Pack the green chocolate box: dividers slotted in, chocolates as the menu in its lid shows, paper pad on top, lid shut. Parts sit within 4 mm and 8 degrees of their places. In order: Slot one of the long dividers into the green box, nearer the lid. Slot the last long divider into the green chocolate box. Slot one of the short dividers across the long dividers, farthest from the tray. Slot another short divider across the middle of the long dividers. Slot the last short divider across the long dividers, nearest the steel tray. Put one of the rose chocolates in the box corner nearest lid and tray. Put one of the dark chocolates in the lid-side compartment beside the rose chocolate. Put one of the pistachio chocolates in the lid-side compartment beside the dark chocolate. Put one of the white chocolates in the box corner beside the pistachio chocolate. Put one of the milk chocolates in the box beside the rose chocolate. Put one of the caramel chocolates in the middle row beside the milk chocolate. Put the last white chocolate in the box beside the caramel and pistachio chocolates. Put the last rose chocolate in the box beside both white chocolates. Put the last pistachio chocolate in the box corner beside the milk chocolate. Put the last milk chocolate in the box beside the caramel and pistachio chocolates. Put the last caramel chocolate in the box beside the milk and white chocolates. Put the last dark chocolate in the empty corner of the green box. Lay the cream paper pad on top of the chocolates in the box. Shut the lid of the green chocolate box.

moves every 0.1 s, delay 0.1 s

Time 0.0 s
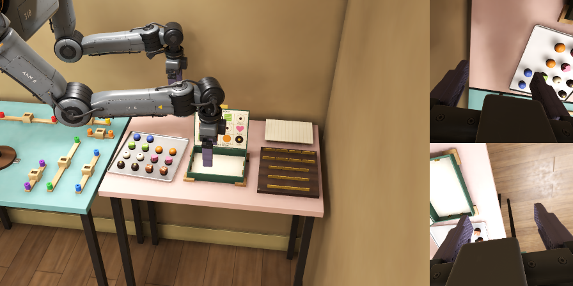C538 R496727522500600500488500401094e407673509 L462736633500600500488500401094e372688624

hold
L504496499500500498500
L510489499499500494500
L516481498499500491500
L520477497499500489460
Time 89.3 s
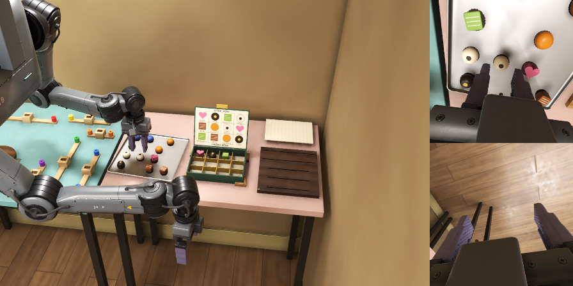C538 R481766465500600500478500403094e390712460 L430772581500600500599500487034e348722600

L500514500
L500508501500500500500
L500503500
hold
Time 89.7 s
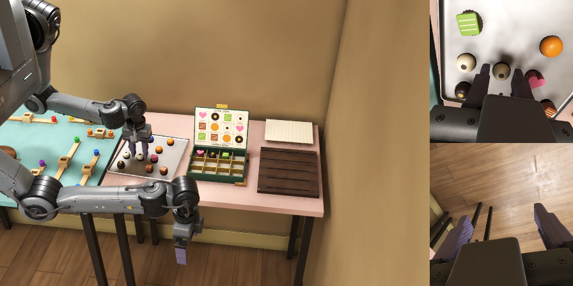C538 R480766465500600500478500403094e390712460 L430778581500600500599500487034e347723594

L500500500500500500497
L500500500500500500496
hold
hold
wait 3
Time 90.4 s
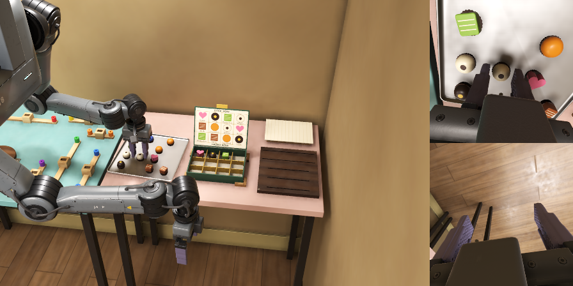C538 R480766465500600500478500403094e390712460 L430778581500600500599500487034e347723593

L500500500500500500497
hold
L500500500500500500497
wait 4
L502486500
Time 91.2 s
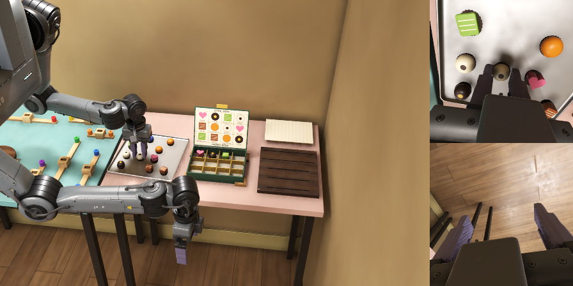C538 R480766465500600500478500403094e390712460 L430778581500600500599500487026e347723593

L506474500
L516475501
L527482500
L540490498e541507499
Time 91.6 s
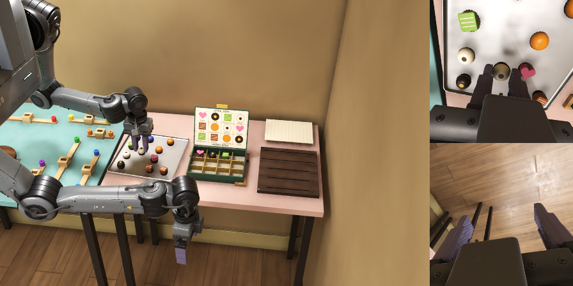C538 R480766465500600500478500403094e390712460 L434770582500600500599500487026e351722601

L548497499
L551499499
L550500499
L550500499
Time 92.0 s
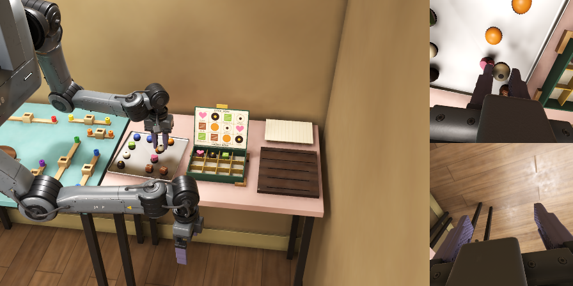C538 R481766465500600500478500403094e390712460 L453768581500600500599500487026e371725598

L551500499
L551499499
L550499499
L550500499
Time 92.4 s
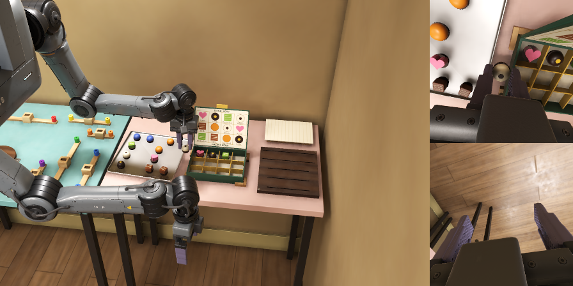C538 R480766465500600500478500403094e390712460 L476768581499600500599501487026e391724589

L550500499
L551499499
L551500500
L550500500
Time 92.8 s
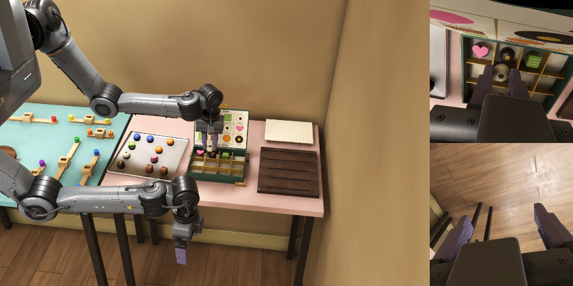C538 R480766465500600500478500403094e390712460 L498768581499600500599501487026e411716580

L547502500
L536509500
L523517500
L510523500
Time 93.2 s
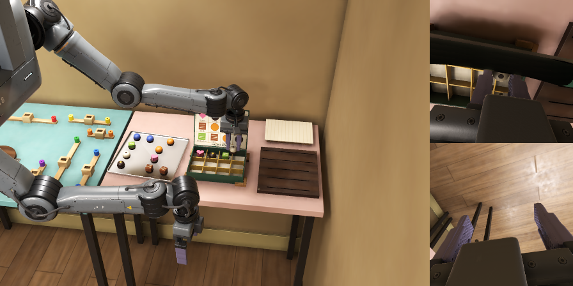C538 R481766465500600500478500403094e390712460 L518769581499600500599501487026e431701574

L504522500
L501514500
hold
hold
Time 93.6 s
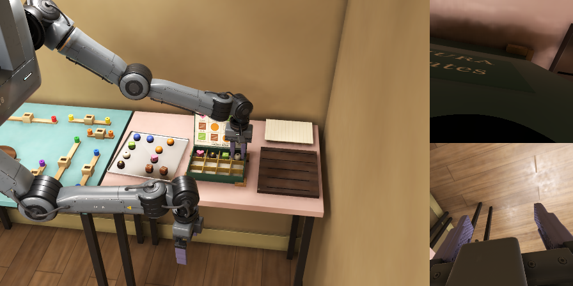C538 R480766465500600500478500403094e390712460 L520777580500600500599500487026e437694573

hold
L500500500500500500503
hold
L500500501
hold
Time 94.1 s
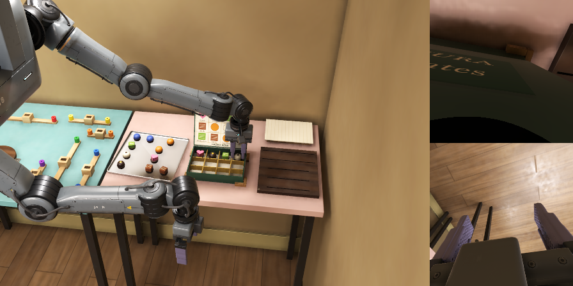C538 R480766465500600500478500403094e390712460 L521777580500600500599500487026e436694573

hold
hold
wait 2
L499487500
L496475499
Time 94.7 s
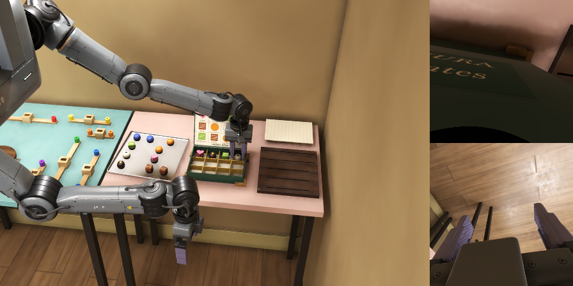C538 R480766465500600500478500403094e390712460 L520777581500600500599500487029e436694573

L486478496500502500500
L475488493500504500505
L462497490500505501500
L453501487500507501500
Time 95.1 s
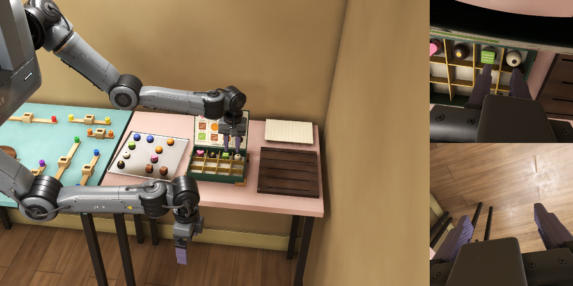C538 R481766465500600500478500403094e390712460 L513769578501600500599499483029e427704573

L448503486500508500500
L447503486500507500500
L447502485500507501500
L448502486500508501500
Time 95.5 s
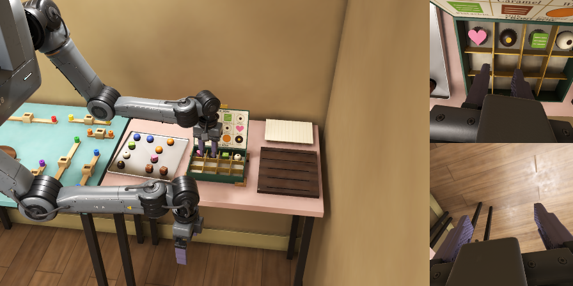C538 R480766465500600500478500403094e390712460 L491769572501600500596499473034e407719578

L448503487500508501500
L448503486500508501500
L449502486500507501500
L452502487500506501500
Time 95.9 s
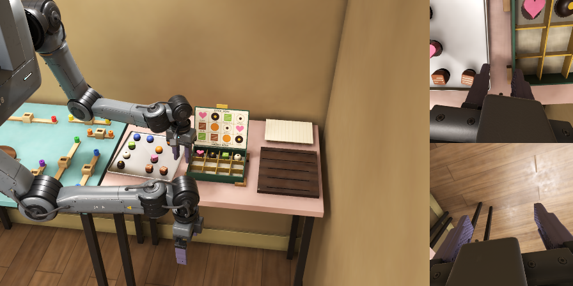C538 R480766465500600500478500403094e390712460 L468770566501600500592500461034e388725587

L463502490500505501500
L476501493499504500500
L489500497
hold
